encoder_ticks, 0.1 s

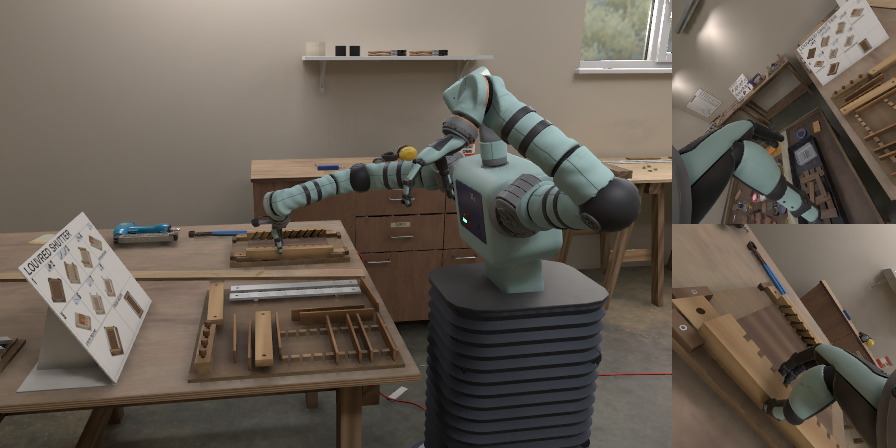R joints 76 56 -69 65 98 -124 156, 595 -418 849, -9 0 -100, 0 -100 0, 29, tips 13 18 104, 20 60 105, 5 60 105. L joints 151 117 -91 127 146 -131 105, 342 374 1200, 0 0 -100, -94 -34 1, 81, tips 13 10 103, 18 -89 104, 3 -90 105. Torso joints 200. Base. Camera 643 1359 1441, -12 -95 -28, -99 13 0
2915,2683,1262,2783,3163,636,3821,29,13,18,104,20,60,105,5,60,105,3771,3381,1012,3498,3706,557,3238,81,13,10,103,18,-89,104,3,-90,105,200,0,0,2048

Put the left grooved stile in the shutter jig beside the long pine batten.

2915,2682,1262,2782,3165,634,3823,30,13,17,104,20,61,105,5,61,105,3771,3381,1012,3498,3706,556,3238,81,13,10,103,18,-89,104,3,-90,105,200,0,0,2048
